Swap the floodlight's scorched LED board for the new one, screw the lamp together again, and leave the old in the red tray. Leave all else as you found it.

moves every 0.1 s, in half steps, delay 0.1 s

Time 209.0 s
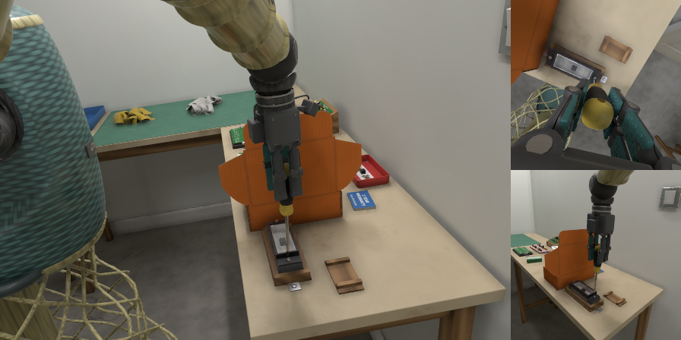C525 R504586410500600501528501404031e471481304

R499510498
R500514500500502500500
R500508500500514500500
R499506498500528500500
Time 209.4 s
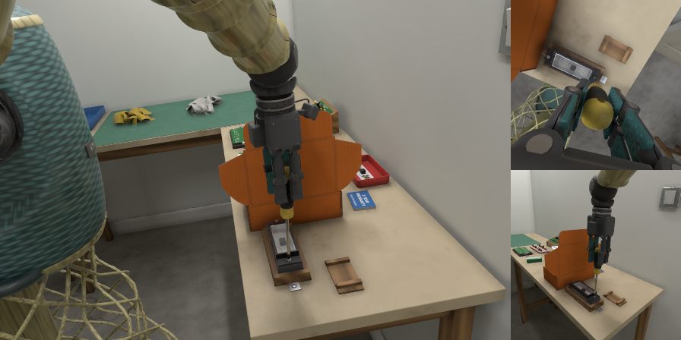C525 R504588410500600501528501404031e471481304

R499506498498544501500e499492506
R499506498498556501500
R498506497498562501500
R495506497498562501500e496484508
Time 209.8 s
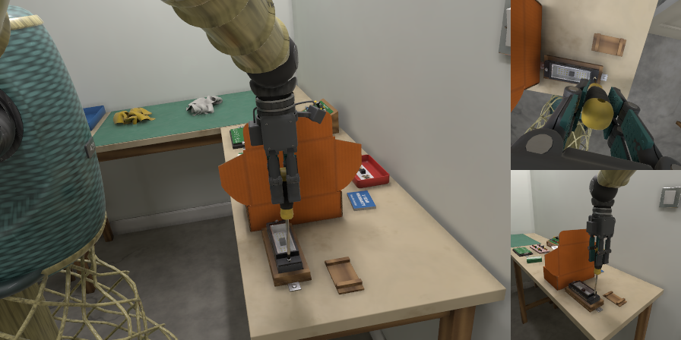C525 R504588409500600501497501400031e470479305

R496506498498562501500
R496506498498562501500
R496506498498562501500e499484511
R496506498498562501500
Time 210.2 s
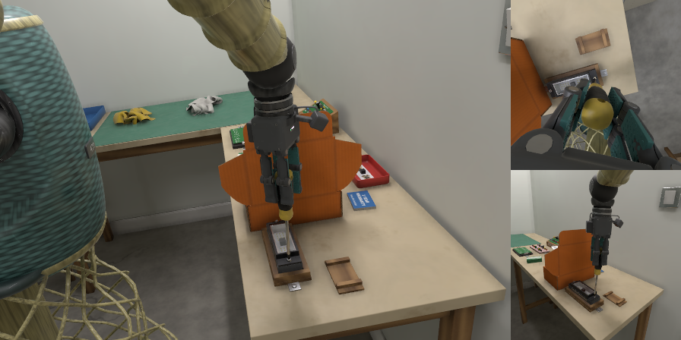C525 R503588409501600501452501412031e469475307

R496506498500562503500
R494506499500562503500
R494506502498562501500e498480520
R494506502498562501500
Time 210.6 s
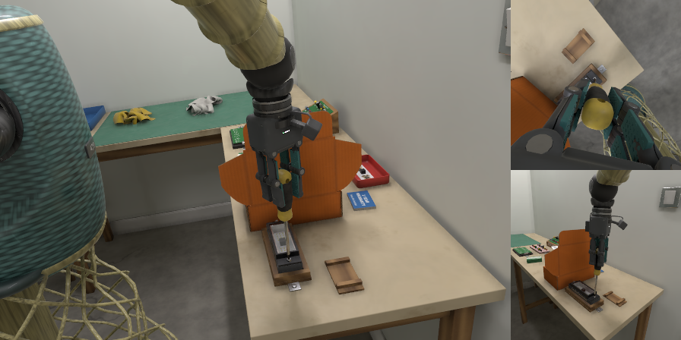C525 R502588408501600501417501444031e467470309

R497506500500562503500
R497506500500562503500e499480518
R497506502500564503500
R497506502500564503500
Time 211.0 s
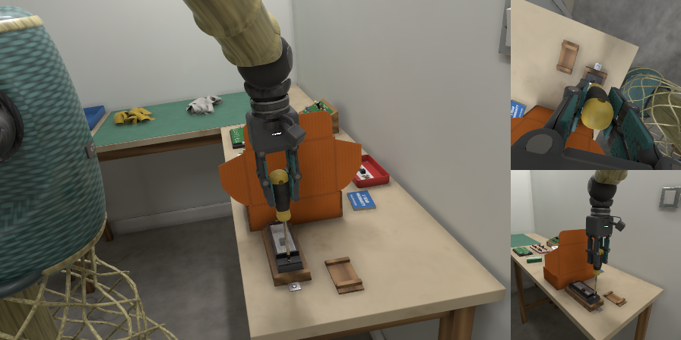C525 R502588408501600501401501487031e466466313

R495506504500562503500e498474527
R495506504500562503500
R498506504500562503500e498476530
R498506504500562503500
